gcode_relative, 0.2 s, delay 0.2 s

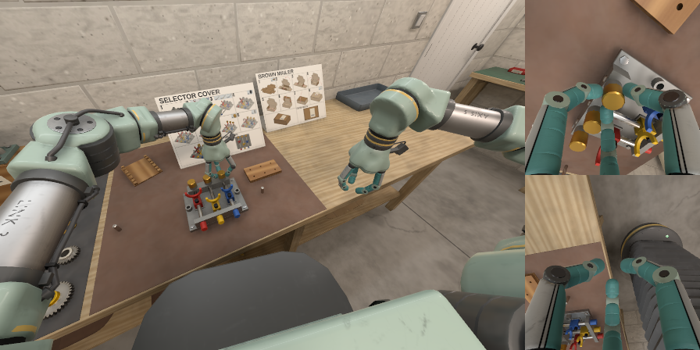R 370 -344 991, 0 0 -100, -88 47 0, 24, tips 0 -20 147, 17 10 147, -17 10 147. L 598 38 895, -1 0 -100, -27 -96 0, 27, tips 0 23 146, 18 -12 146, -12 -16 145. Base. Head -12 46. Camera 105 -19 1379, 67 -15 -73, -21 -98 0

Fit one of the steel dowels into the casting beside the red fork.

T1 G91 G1 X0.0 Y-0.3 Z-0.1 A0.0 B0.0 C0.0 S24.2
T2 G91 G1 X0.5 Y-0.2 Z2.9 A0.0 B0.0 C0.0 S38.8
T2 M100 (middle) 0.1 2.0 0.6
